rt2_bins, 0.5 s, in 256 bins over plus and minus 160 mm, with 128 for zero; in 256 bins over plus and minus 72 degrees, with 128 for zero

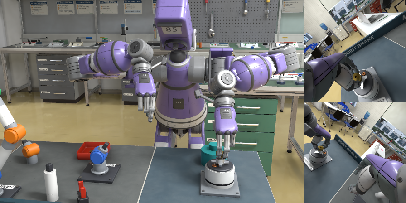R 546 -64 210, 0 0 -100, 97 25 0, 22, tips 15 21 124, 15 72 126, 6 43 74, -10 40 66. L 591 166 113, -1 0 -100, -99 -11 1, 20, tips 15 -29 124, 23 -65 125, 6 -64 125, -10 -43 56. Base. Camera 1545 90 558, -95 -14 -29, -14 99 -1

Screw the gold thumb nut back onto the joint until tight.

0 128 128 128 128 128 128 199 128 128 128 128 128 128 128 128 128 128 128 128 128 127 128 128 127 44 240 128 128 128 128 128 128 128 128 128 128 128 128 128 128 128
